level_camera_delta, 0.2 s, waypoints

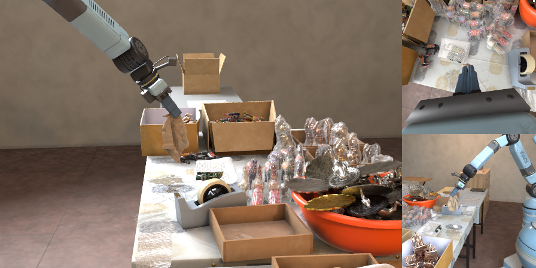R -82 307 1470, 55 80 23, 40 0 -92, 2. Camera 1306, 0 25 97, 100 1 0

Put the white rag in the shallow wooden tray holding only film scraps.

R532481456501506499503
